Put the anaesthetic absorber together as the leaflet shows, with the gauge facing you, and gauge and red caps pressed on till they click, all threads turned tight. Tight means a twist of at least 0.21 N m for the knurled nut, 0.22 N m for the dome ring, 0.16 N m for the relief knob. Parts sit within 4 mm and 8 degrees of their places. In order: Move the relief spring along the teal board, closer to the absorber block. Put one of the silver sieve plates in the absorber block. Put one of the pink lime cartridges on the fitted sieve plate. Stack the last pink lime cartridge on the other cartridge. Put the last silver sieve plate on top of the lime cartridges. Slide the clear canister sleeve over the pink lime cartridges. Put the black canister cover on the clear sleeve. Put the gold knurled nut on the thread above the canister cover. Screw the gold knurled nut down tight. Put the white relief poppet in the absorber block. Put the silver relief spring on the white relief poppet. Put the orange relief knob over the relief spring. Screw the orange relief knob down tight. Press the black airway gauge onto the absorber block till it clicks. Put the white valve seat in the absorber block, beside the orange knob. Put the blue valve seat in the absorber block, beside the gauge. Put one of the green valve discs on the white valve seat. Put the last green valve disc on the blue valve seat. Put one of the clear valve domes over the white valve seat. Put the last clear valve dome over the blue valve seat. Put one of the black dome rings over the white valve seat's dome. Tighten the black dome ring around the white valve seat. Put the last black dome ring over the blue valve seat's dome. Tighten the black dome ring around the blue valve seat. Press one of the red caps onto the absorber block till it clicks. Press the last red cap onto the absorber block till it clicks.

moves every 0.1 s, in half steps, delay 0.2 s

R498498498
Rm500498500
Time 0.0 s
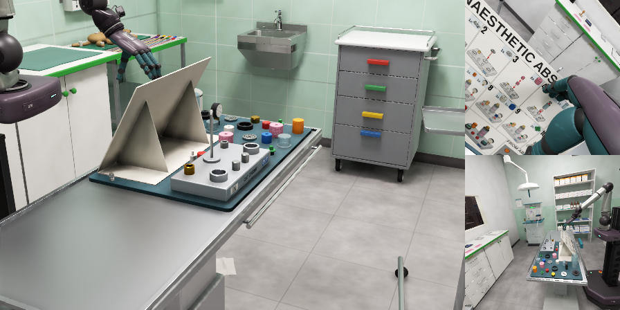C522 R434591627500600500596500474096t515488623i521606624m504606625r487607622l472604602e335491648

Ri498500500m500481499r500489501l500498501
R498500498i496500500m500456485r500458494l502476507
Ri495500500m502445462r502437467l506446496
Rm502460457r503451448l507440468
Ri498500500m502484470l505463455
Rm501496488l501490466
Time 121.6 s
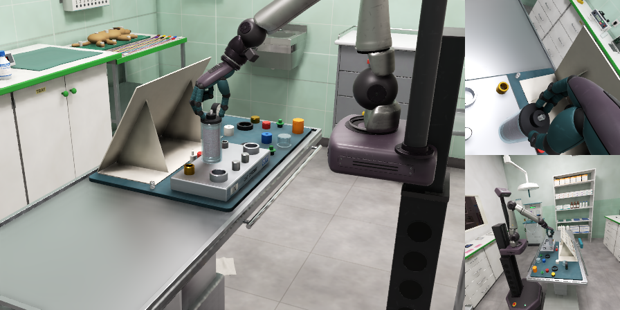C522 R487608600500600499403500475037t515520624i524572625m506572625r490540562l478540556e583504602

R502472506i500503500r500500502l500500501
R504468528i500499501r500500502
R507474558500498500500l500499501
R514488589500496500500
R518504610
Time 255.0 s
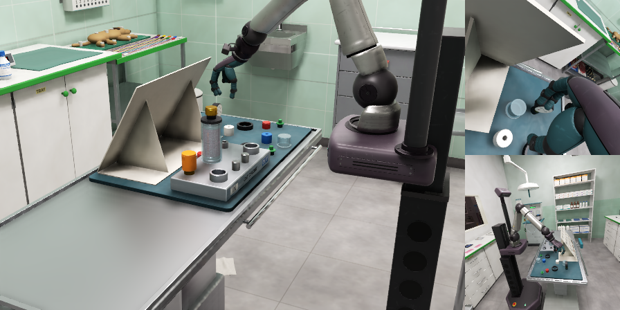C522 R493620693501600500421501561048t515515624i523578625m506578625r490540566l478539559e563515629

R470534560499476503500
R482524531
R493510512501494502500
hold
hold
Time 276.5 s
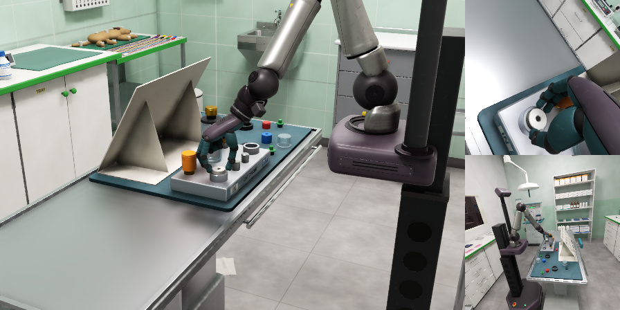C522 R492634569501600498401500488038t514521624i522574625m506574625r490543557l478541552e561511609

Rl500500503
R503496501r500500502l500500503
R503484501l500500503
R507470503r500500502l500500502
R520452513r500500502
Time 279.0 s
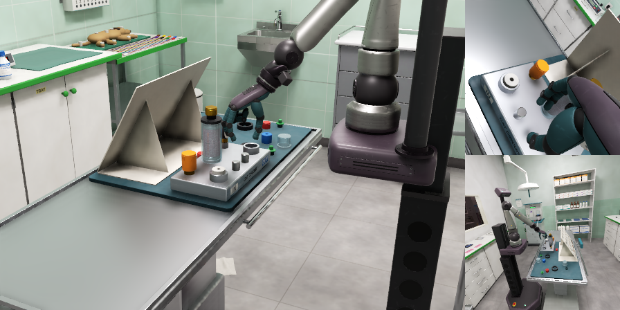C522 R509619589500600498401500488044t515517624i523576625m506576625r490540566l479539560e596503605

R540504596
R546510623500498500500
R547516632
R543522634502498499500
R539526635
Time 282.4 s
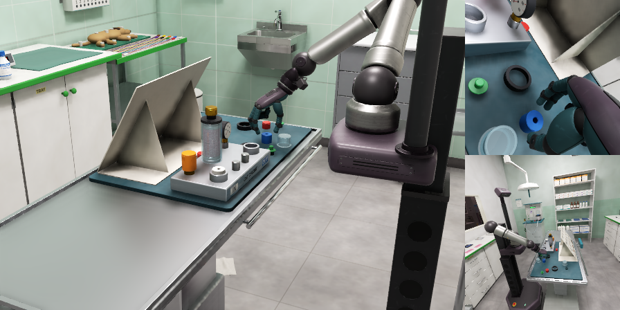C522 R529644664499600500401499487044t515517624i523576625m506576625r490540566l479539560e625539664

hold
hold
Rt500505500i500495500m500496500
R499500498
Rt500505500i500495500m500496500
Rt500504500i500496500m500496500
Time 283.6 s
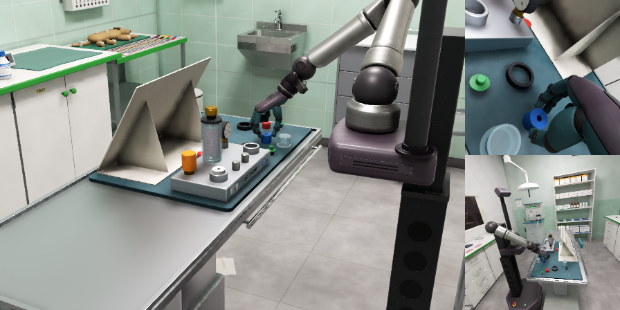C522 R528645664499600500401499487030t515523625i524568625m506568625r490540566l479539560e625539664

R502500499t501515496i499494498m500495498
Ri499493499m499493498r500500497l501501497
Ri499492499r500500497
Rl500500498
Rm500493498r500500497l500500498
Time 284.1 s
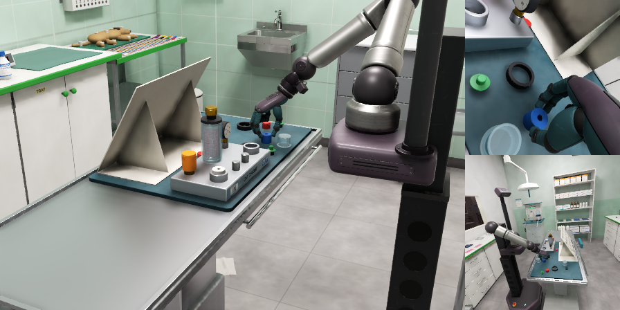C522 R529645664499600500401499487027t515526624i524568625m506568625r490540562l479540556e625539664

hold
Rr500501497l500501498
R502494499
R501482497
R496468486r499501499l500501498
R490458466500498500500
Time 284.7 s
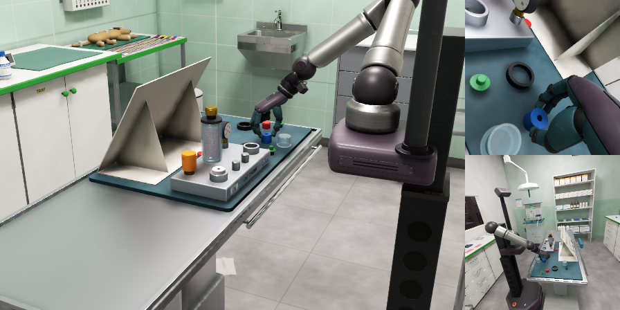C522 R529644664499600500401499487027t515526624i524568626m506568625r491541558l479541553e626539664

R482452440
R475448416t501513497r500501499
R470448397
R470450386
R469454381
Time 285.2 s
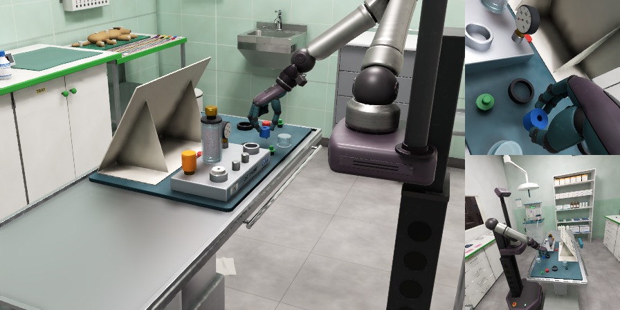C522 R525634652499600500401499487027t515526624i524568626m506568625r490542556l478541551e621528656

R470458378
R470466378498500501500
R469474381
R472490396
R477510422498502501500
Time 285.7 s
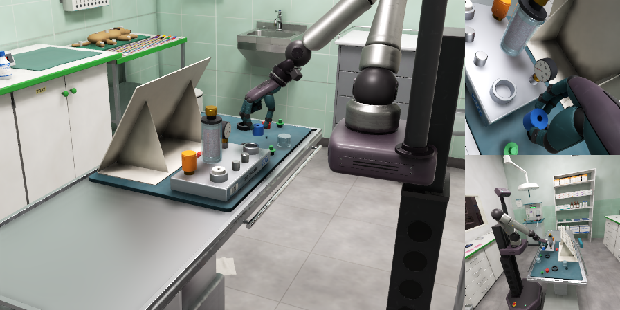C522 R519626629499600500401499487027t515526624i523567626m506568625r490542556l478541551e609513639

R484520451
R492516477
hold
hold
hold
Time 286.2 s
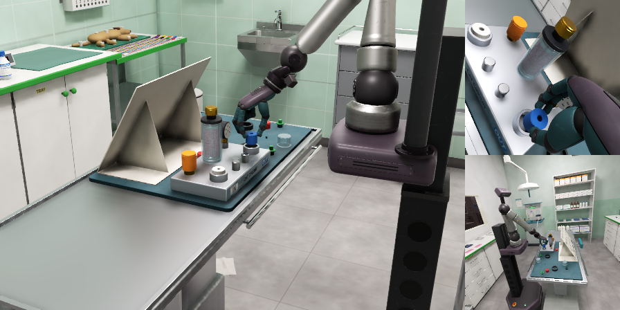C522 R514628616499600499401499487027t515526624i523567626m506568625r490542556l478541551e598509631

hold
R503504501
R503510501497500499500
R503516501
R501518502
R501522502
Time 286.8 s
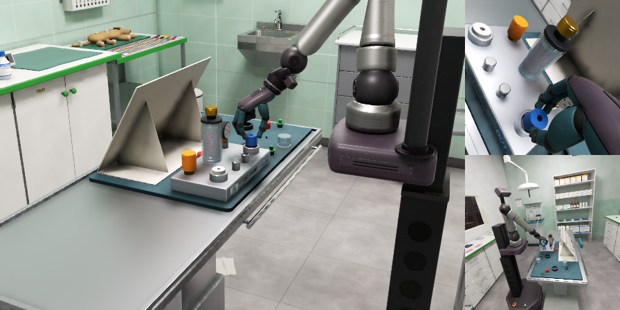C522 R515629616499600499401499488027t515526624i523567626m506568625r490542556l478541551e596509632

R501524502
R502518499
hold
hold
hold
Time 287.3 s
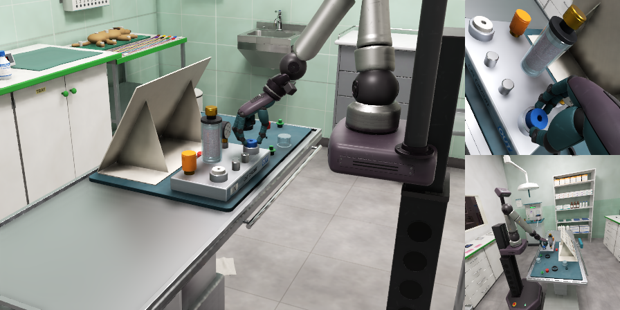C522 R515634616499600498401499488027t515526624i523567626m506568625r490542556l478541551e591510633

hold
Rt501507499i500496499m500497499
R501498502500498500500t500499500i500499500m500499500
Rt500498500i500502500m500502500
Rt500497500i500505500m500505500
R502500499t500494500i500509500m500508500r500499502l500499501
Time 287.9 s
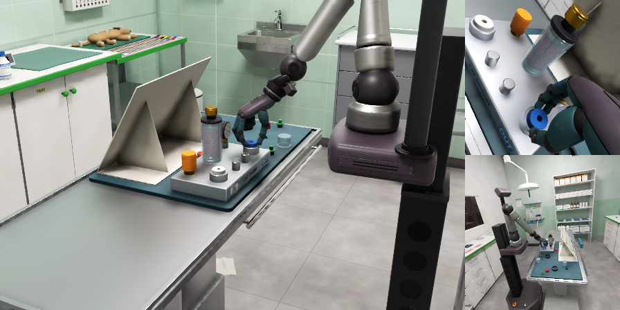C522 R515634616499600498401499487030t515523624i524568626m506569625r490542556l478541551e591510634

Ri500507500m500506500r500497503l501497503
Rm500503500r500499506l500498505
Rr500499504
R500494500i500499500r500500503l500500502
R500482500i500499500r500500502l501500502
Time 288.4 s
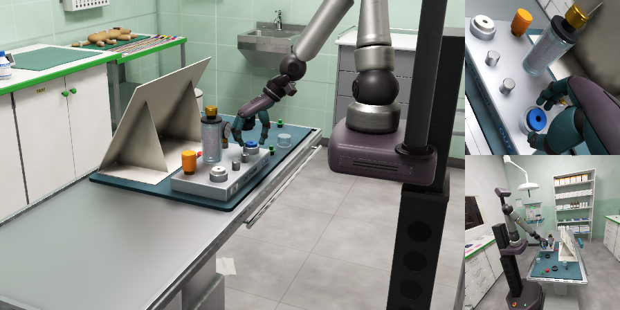C522 R515634616499600498401499487044t515518624i524577626m506576625r490540561l478539555e591510634

R506474508r500500502
R517470525r500500502l501500502
R528476546r500500502l500500502
R542488568502500499500r500500502
R552508578l500500501
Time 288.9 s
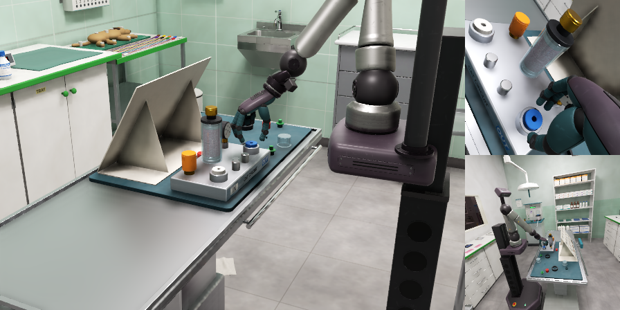C522 R516629620499600498401499487044t515517624i524576626m506576625r490540565l479539558e600511636

R557528580
R558538570502500499500
R555540557
R543532539
R526518521
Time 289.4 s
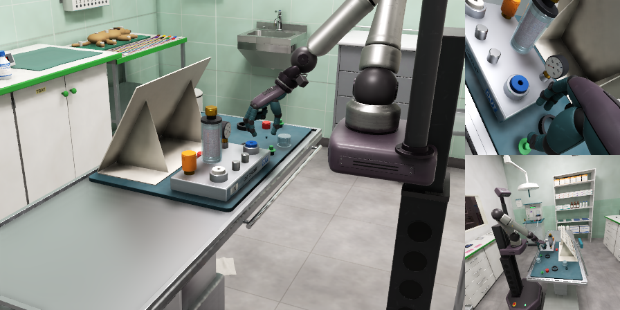C522 R526633634499600499401499487044t515517624i524576626m506576625r490540566l479539559e616520647

R511508509502500499500
hold
hold
hold
hold
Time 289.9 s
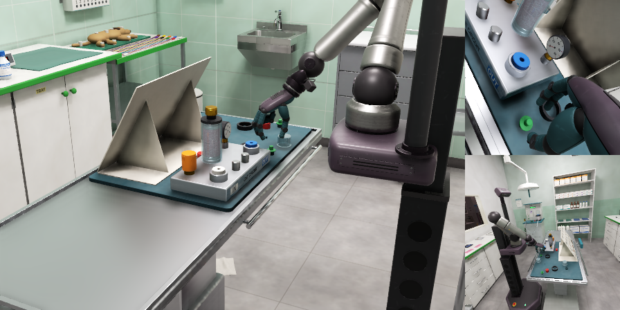C522 R531637638500600500401500487044t515517624i524576626m506576625r490540566l479539559e619522648

hold
hold
R500498500
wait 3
R499516498501500502500t500511500i500489500m500489500
R499530498t500504500i500497500m500498500
R499538498t500503500i500496500m500497500
R500534500t500504500i500495500m500495500
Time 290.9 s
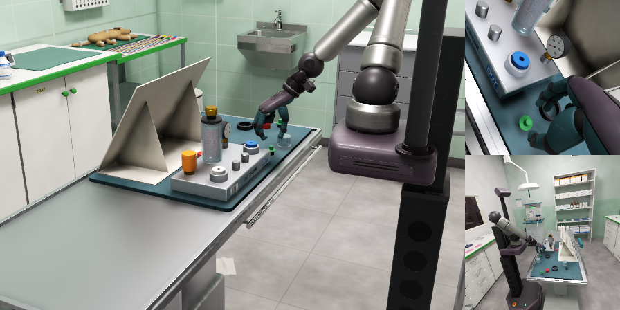C522 R530640638500600500401500487033t515523624i524570626m506571625r490540566l479539559e616522649

R502530499t500504500m500495500
R502528499t500505500m500495500
R502520499t500504499i500497499m500498499
Rt501509498i499496499m500496499r500500498l500501499
Rt500501500i500501500m500499500r500500501l500500501
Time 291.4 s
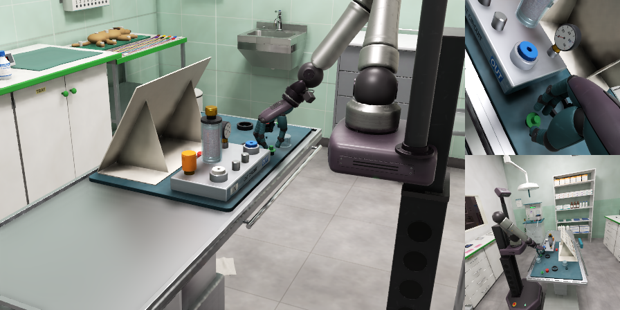C522 R530645638499600500401499487022t515528624i524564626m506565625r490540566l479539559e609523653

Rr500500501l500500501
Rm500501501
hold
Rt500504500i500494500m500495500
Rt500505500
Ri500494500m500494500
Rt500504500i500494500m500497500
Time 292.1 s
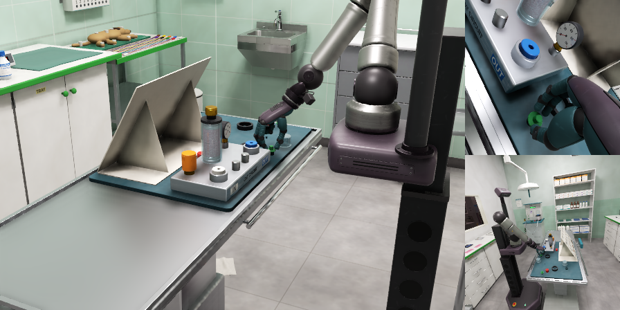C522 R530646638499600500401499487016t515531624i524562626m506562626r490540566l478539560e608523654

Rt500499500i500494500m500500499
Ri500493500
Rt500504499i499497499m500497499
Rt500509498i499496498m500495499r500500498l501500498
Rt501511497i498496497m500494498r500500497
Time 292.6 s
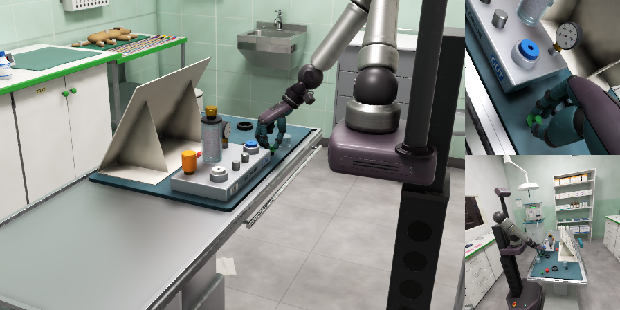C522 R530645638499600500401499487010t515532625i525555627m506560625r490540566l478539560e608523653

Rr500500497l501500497
Ri498492497r500500497
Rt501505499i499494498m500500501r500500497l501500497
Rr500500497
Rr500500497l500500498
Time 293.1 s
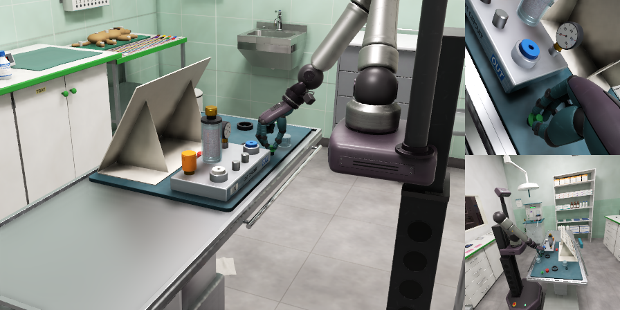C522 R530646638499600500401499487006t514535624i525557626m506555624r490540562l479539556e608523653

Rt501506498m500499499r500501498l500501499
Ri498494498l500501499
R502498499r499501499l500501499
R499486498r499501499l500501499
R499472498
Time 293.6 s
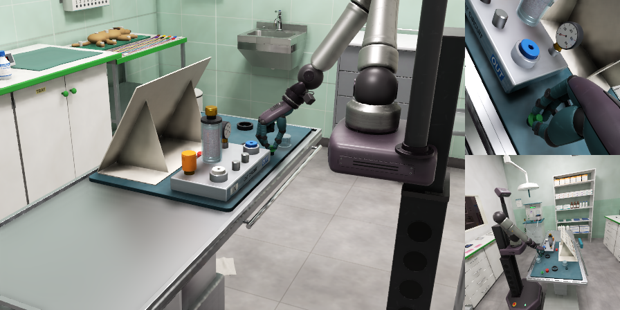C522 R530645638499600500401499487006t514535624i524558626m506555624r490541559l479540554e609523653

R497450492
R495432482
R484422458501496502500
R474422431499494503500t501507498r500501499l500500499
R461432408499492503500m500498499
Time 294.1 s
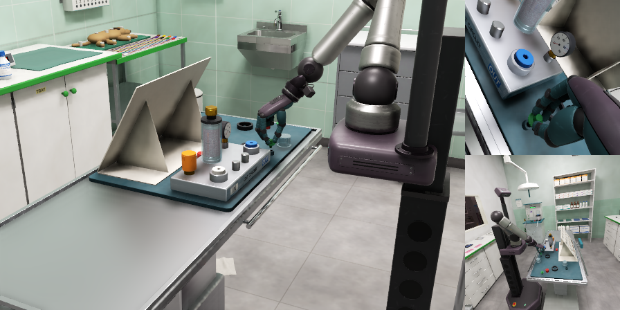C522 R530637636499600500401499487005t514536624i524556626m506555624r490541558l479541553e617519646

R455444393498490501500t502508498r500501498l500501499
R450456384498490501500r500501498l500501499
R446464382499492503500i499494498
R443472382
R443476384498496504500
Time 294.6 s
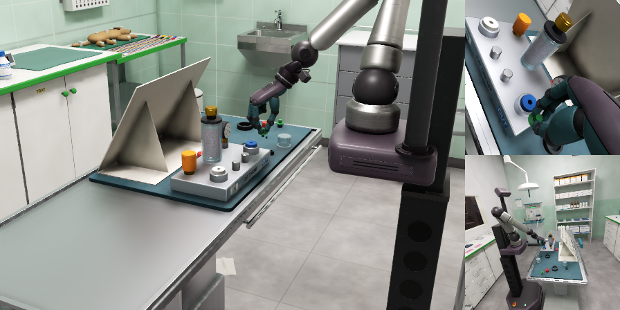C522 R521624616498600501402499481005t514536624i524556626m506555624r490543556l478542551e609510632

R451484401
R460488421
R466494438
R469494446499502503500
R475496454
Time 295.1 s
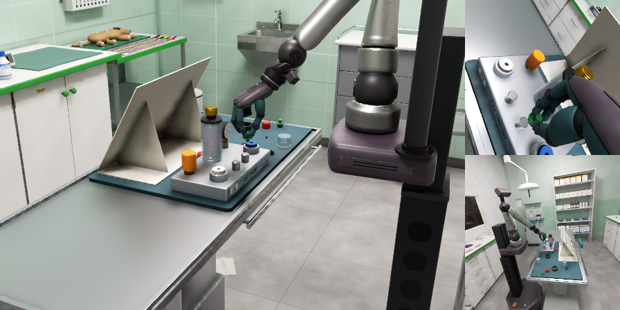C522 R510620595497600500402497479004t514536624i524556626m506555624r490543556l478542551e596504615

R480496466
R485498474
R487498480498502501500
R490500481
R488498479
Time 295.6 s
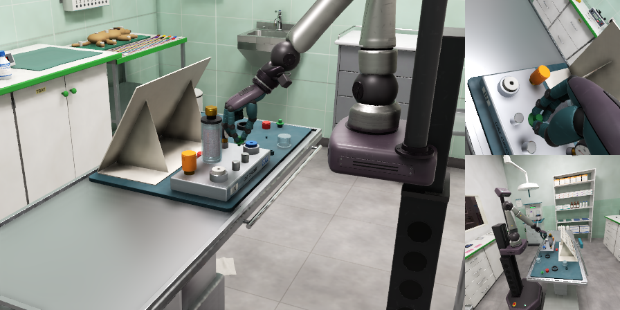C522 R505620586496600500402496480004t514536624i524556626m506555624r490543556l478542551e591503607

R488498479
R488498479499502503500
R490500481
R488500479
R487500480
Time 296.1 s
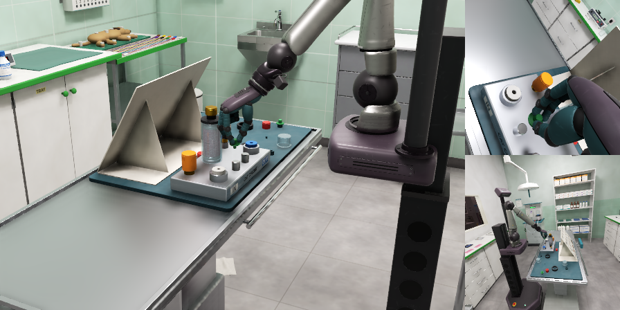C522 R502620582495600499402495481004t514536624i524556626m506555624r490543556l478542551e588503603

R487500480501502502500
R486502478
R485504477501504502500
R485504477
R483504478501504502500
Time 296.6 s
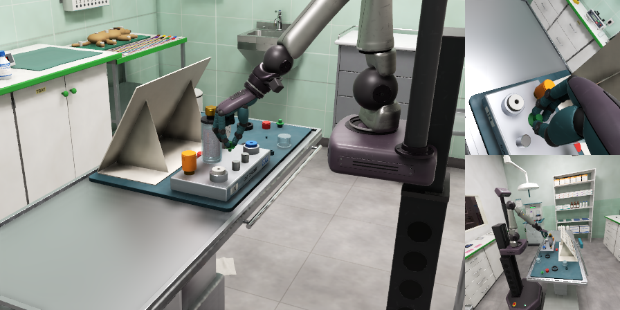C522 R499621577495600499402495482004t514536624i524556626m506555624r490543556l478542551e585504597

R483504478
R483504478500504500500
R482508476498504501500
R482522476498504501500
R483534478499504503500e466520434
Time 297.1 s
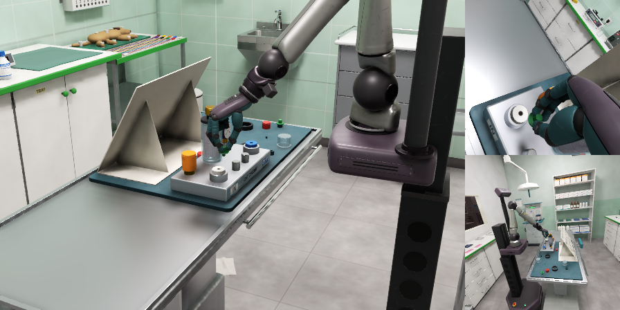C522 R495622572495600500401495485004t514536624i524556626m506555624r490543556l478542551e581505589

R487530484e474518443
Re487510466
hold
hold
hold
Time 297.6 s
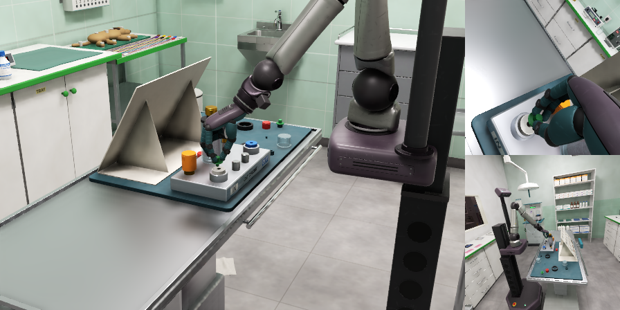C522 R492627569494600500401494487004t514536624i524556626m506555624r490543556l478542551e577507580

hold
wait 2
R505498504
hold
hold
Rt503507498i499495499m500497499
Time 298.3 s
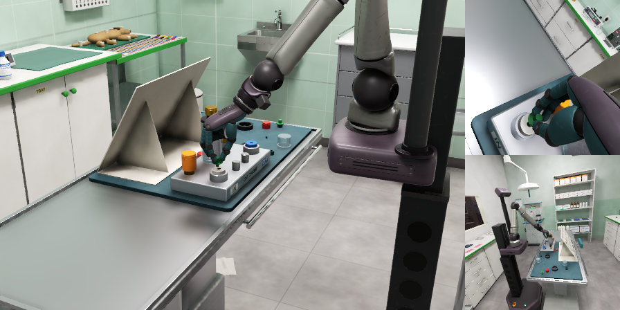C522 R492627569494600500401494487004t514536624i524556626m506555624r490543556l478542551e577507580

hold
hold
Rt501505499i499496499m500499500
R503500501499500498500r500500501l501499501
Ri499496498
